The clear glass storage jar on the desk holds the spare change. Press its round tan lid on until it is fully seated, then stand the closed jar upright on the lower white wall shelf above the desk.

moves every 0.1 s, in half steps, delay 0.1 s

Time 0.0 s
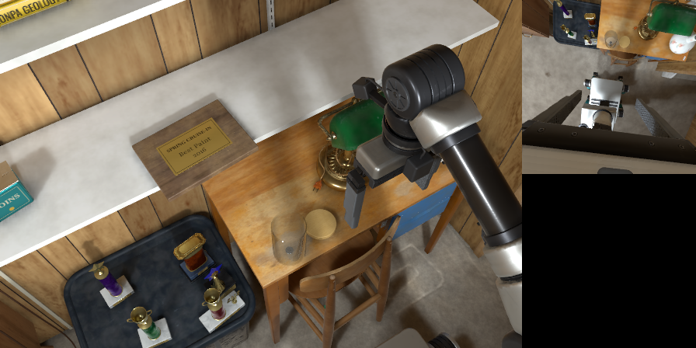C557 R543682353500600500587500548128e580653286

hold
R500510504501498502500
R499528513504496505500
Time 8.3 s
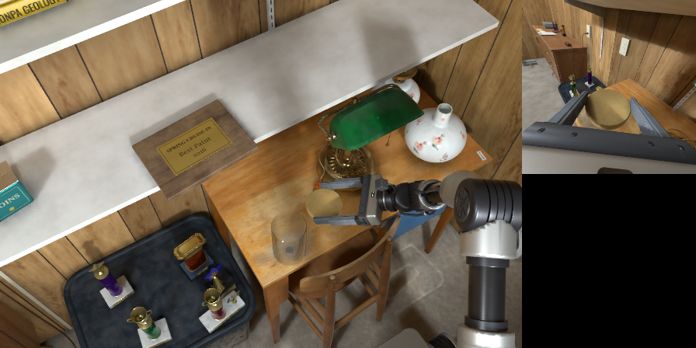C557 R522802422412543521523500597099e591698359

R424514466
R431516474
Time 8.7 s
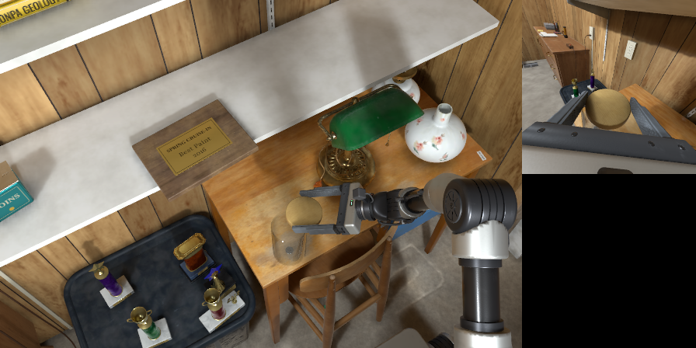C557 R509802416412542520522500597099e585696359

R463510486
R471508489
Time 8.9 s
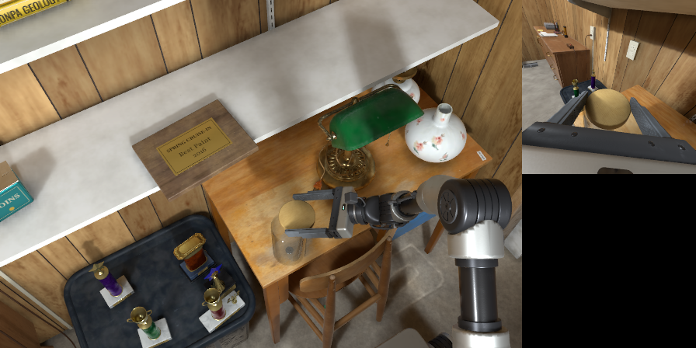C557 R503804414412542520522500597099e583697359

R481506491
R486502493
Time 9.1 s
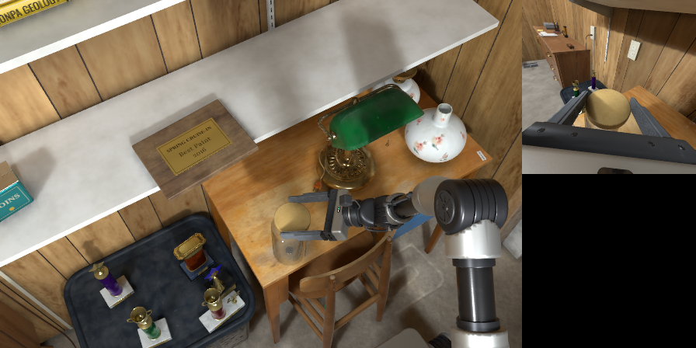C557 R501805413412543521523500597099e582698360

hold
hold
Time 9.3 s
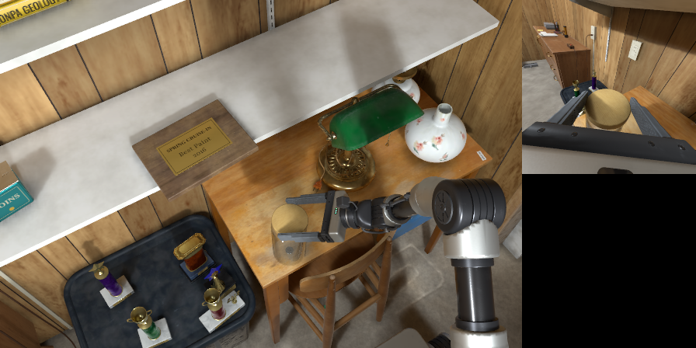C557 R500805413412543520523500597099e582698359

hold
hold
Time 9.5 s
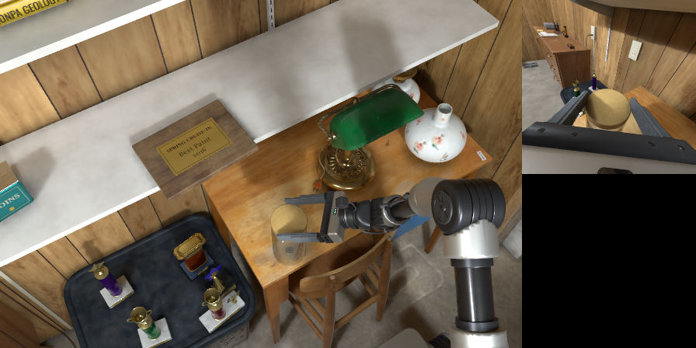C557 R500805413412543520522500597099e582698359

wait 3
R500510500
R500520500
R500524500
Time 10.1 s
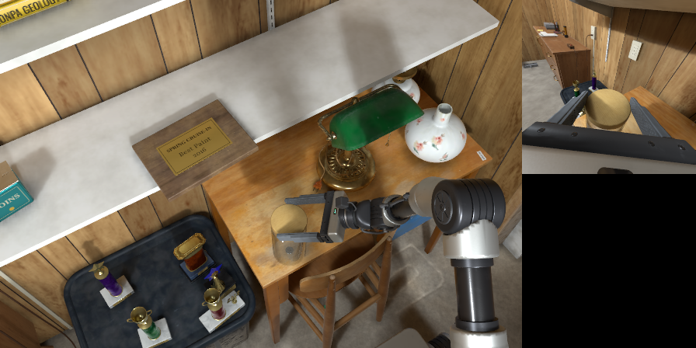C557 R500805413412543520522500597099e582699360

R500520500
R500516500
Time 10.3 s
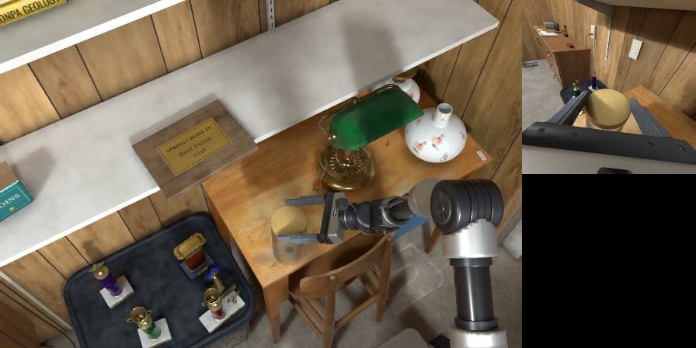C557 R500808413412542520522500597099e582700361

R500514500
R500512500
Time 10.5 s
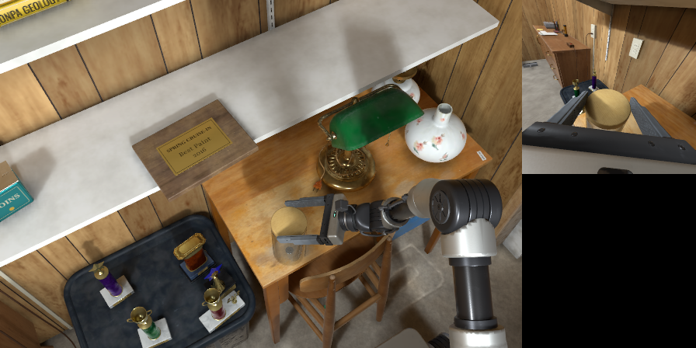C557 R500809413412543520523500597099e582701361

R500512500
hold
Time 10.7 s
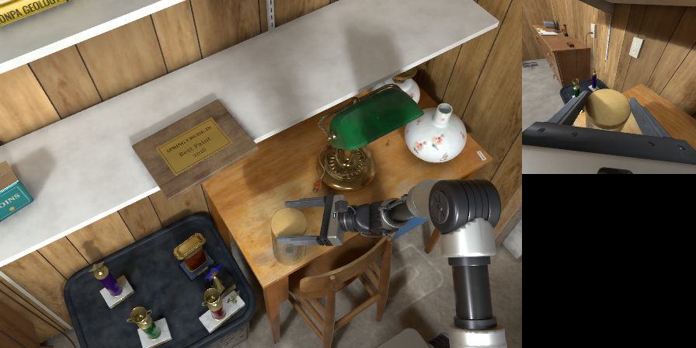C557 R500810413412543520522500597099e582702362

hold
hold
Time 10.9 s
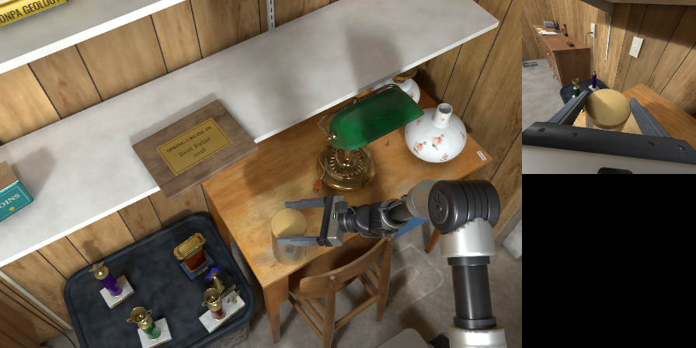C557 R500810413412542520522500597099e582702362

R500510500
R500514500
R500518500
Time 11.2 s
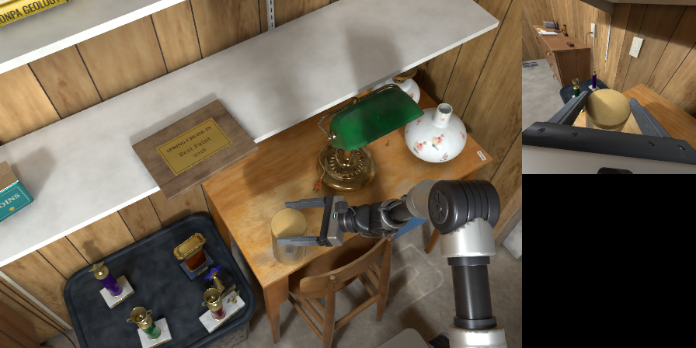C557 R500810413412542520522500597099e582702362

R500520500
R500522500
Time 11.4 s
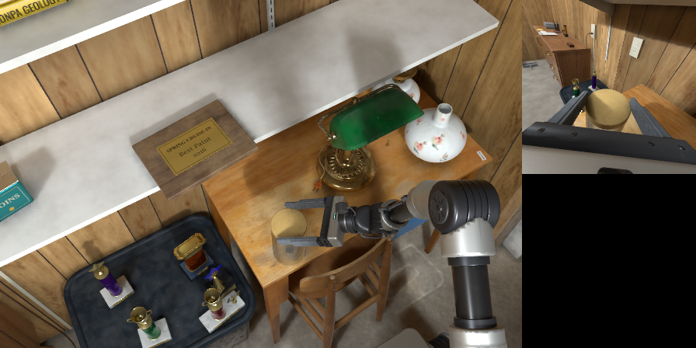C557 R500811413411541520522500597099e582703363

R500520500
R500514500
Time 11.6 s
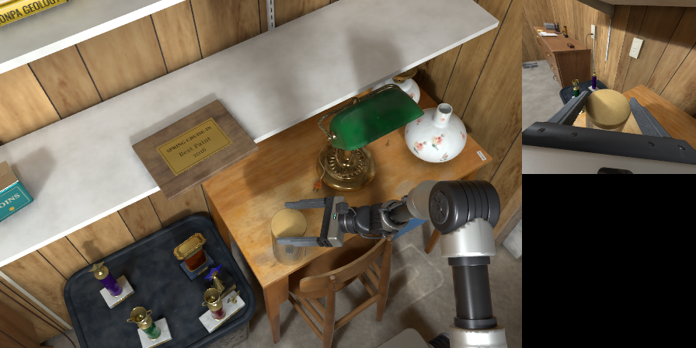C557 R500811413411541521522500597099e582704363

R500506500
R500504500
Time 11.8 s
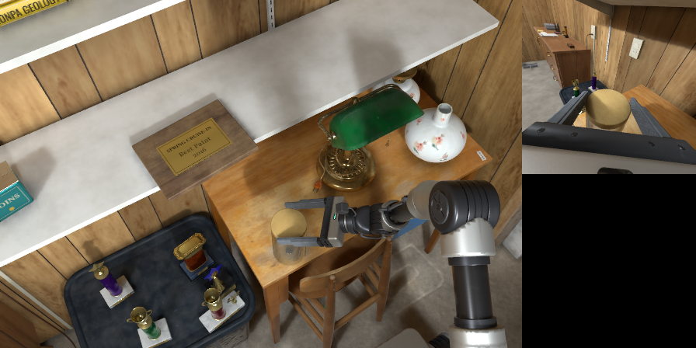C557 R500811413411541520522500597099e582703363

hold
hold
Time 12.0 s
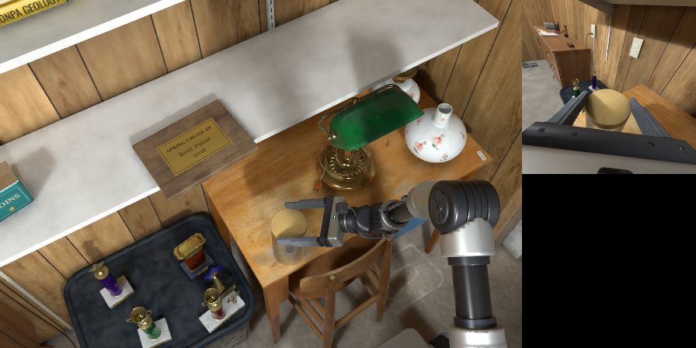C557 R500811413411542520522500597099e582703362

R500504500499500498519
hold
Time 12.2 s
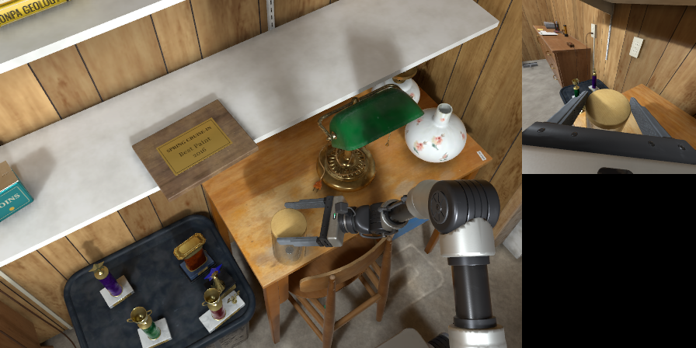C557 R500811413412542520522500597099e582703362

hold
R500500500500500500500
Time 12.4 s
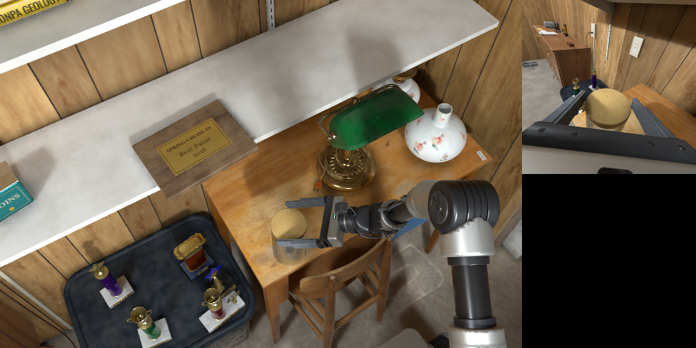C557 R500811413412542520522500597118e582703362

R500502500
R498518501
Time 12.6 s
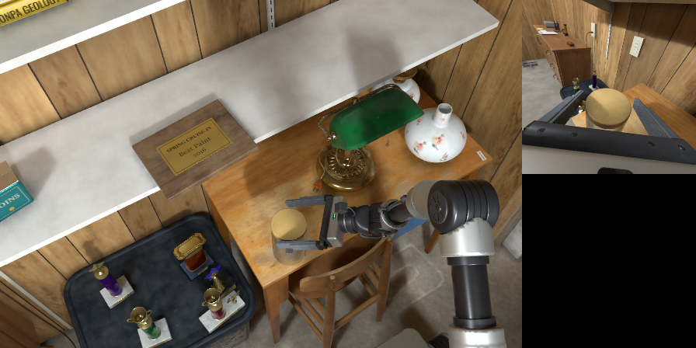C557 R500811413412542520522500597118e582703362

R496538502
R495562502
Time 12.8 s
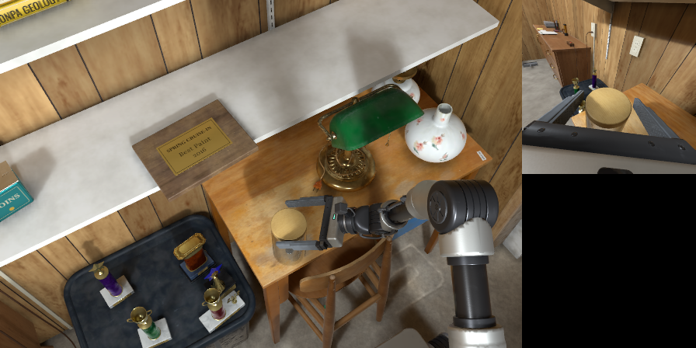C557 R499813413412542520522500597118e582704363

R494576501
R494568501
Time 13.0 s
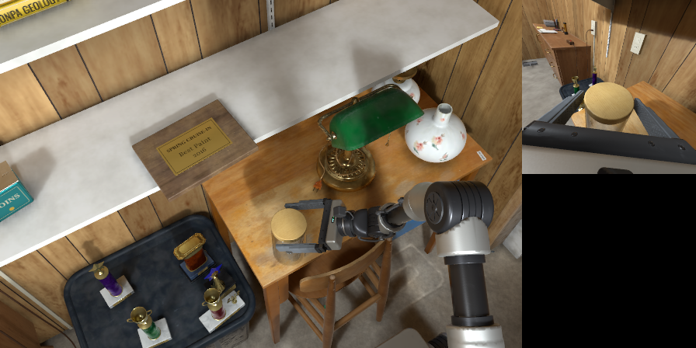C557 R499820413412542520522500598118e581710366

R496552500
R498530501
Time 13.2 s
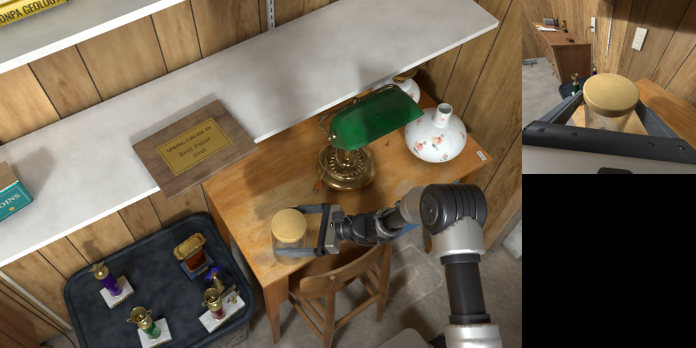C557 R498825413412542520522500598118e581715367

hold
hold
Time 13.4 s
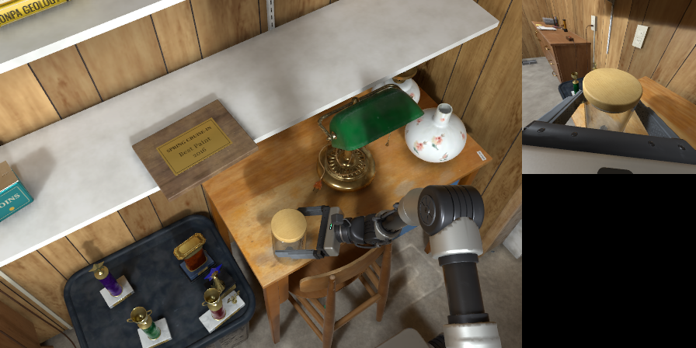C557 R498827413412542520522500598118e580716368

R500500500500500500460
R500500500500500500460
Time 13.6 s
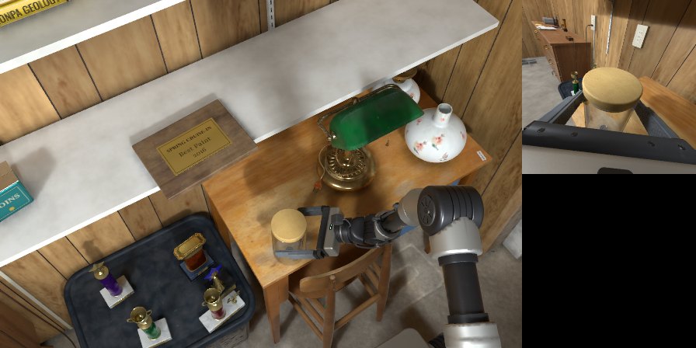C557 R498827413412542520522500597115e580717368

R500500500500500500460
R500500500500500500460
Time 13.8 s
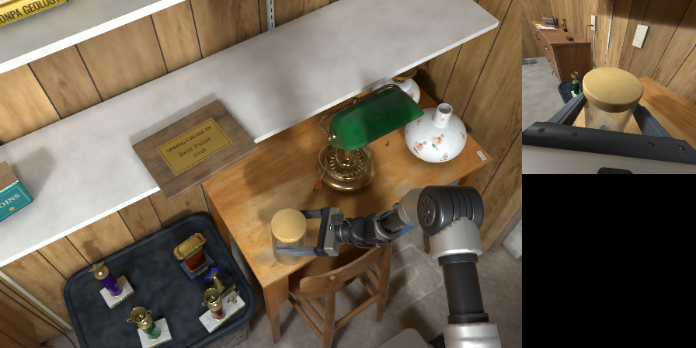C557 R498827413412542520522500598099e580717368

R500500500500500500490
R500500500500500500490
R500500500500500500490
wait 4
R500480500500502500500
R501458502
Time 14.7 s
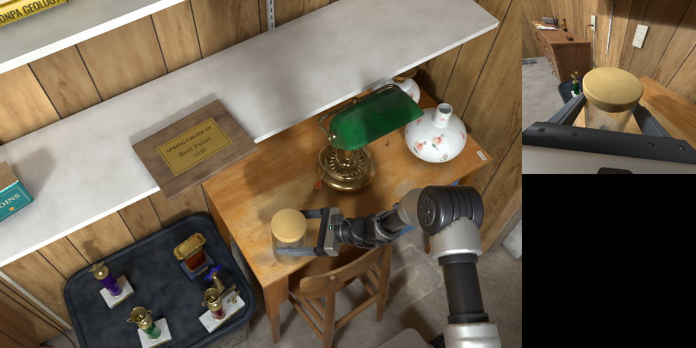C557 R498827413412542520522500597099e580716368

R503418503500504500500
R507390506500506500500
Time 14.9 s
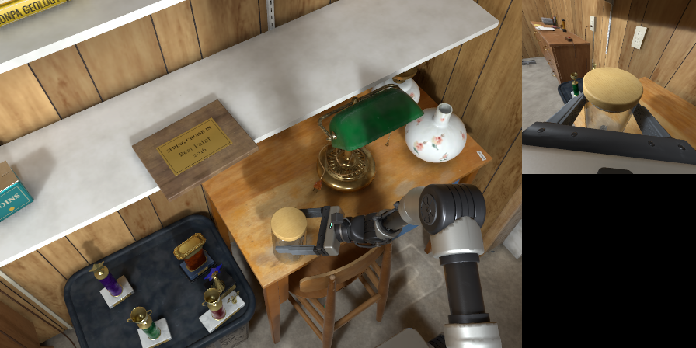C557 R498823413412542521523500597099e581714367

R510370507
R512362508501506502500
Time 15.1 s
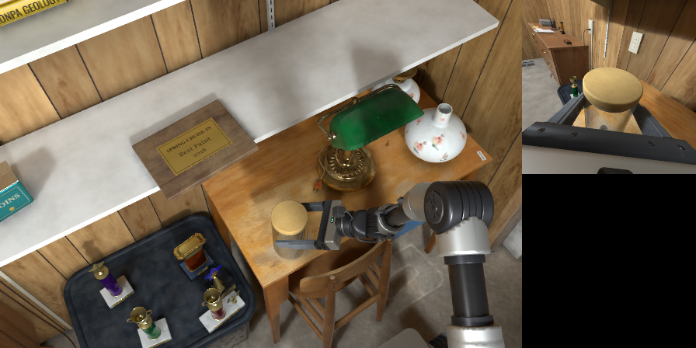C557 R499813414413543523525500597099e581707364

R512358508501506502500
R512358508501508502500
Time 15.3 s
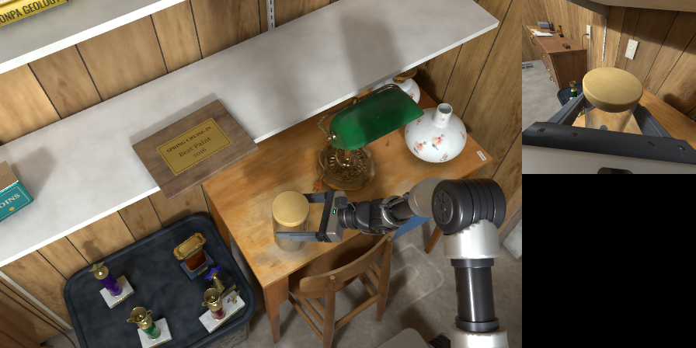C557 R500802414413543524527500596099e582697359

R512358508500506500500
R512362508500506500500
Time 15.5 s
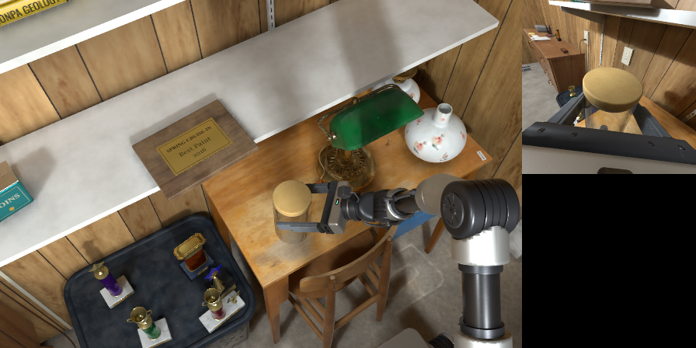C557 R501787415414543527530500595099e582684349

R513360510501506502500
R513360510501508502500
